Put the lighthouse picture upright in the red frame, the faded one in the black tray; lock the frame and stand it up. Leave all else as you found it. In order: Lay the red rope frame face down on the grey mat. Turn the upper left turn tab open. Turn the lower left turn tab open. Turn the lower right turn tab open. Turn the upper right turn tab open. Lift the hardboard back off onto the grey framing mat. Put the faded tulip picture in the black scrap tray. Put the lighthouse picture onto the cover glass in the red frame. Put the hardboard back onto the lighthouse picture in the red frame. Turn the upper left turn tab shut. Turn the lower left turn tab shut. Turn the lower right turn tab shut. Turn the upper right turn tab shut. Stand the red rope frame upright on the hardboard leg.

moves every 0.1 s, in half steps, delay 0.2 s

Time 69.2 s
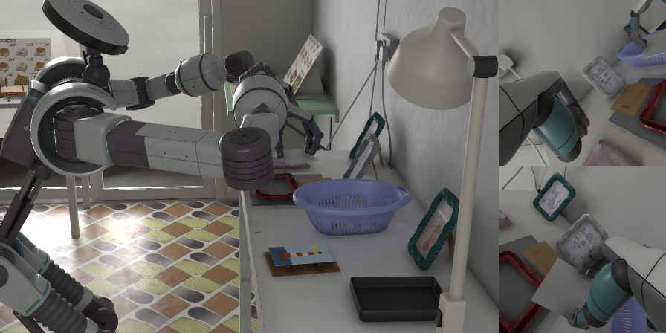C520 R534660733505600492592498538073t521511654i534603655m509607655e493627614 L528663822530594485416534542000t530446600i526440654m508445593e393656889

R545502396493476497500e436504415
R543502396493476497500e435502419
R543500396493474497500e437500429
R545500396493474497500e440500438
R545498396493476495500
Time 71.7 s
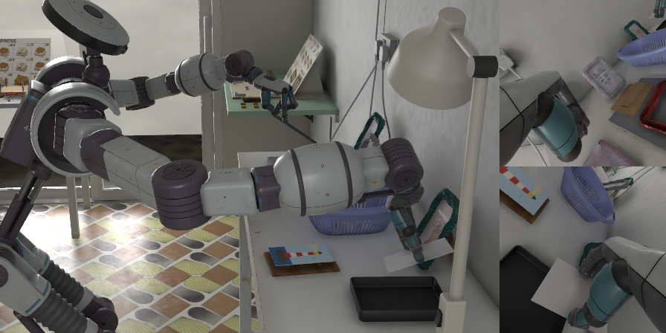C520 R590673602537592486505513599073t521511654i534603655m509607655e463633580 L528662823530594485416533542000t530446600i526440654m508445593e393656889

hold
hold
hold
hold
R502502500
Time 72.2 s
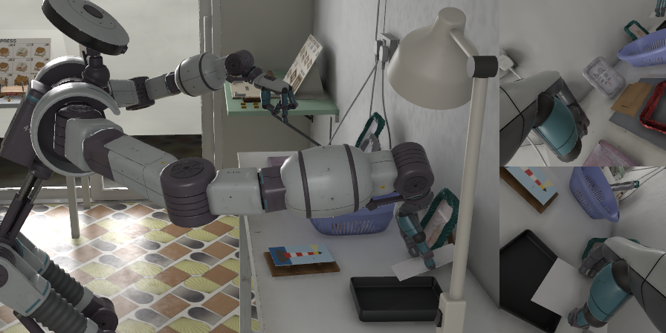C520 R592673597538591486501515599073t521511654i534603655m509607655e467633584 L528662823530594485416533542000t530446600i526440654m508445593e393656889

R502502500
hold
hold
hold
R487518494504500516500
R474534490510500529500e530500526
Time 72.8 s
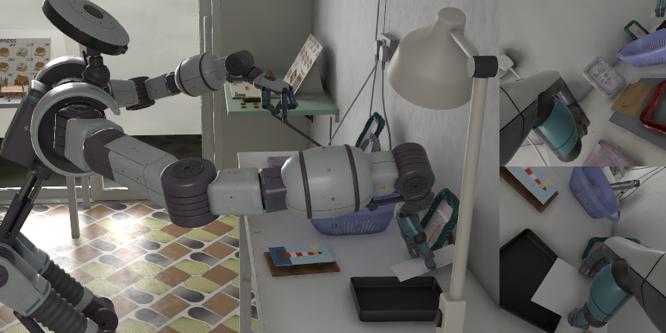C520 R593673596538591485502515599073t521511654i534603655m509607655e467633584 L528663823530594485416533542000t530446600i526440654m508445593e393656889

R470544488513500534500e535502533
R472544488513502534500
R470546488513502534500
R470550488511502533500
R478560491508500525500
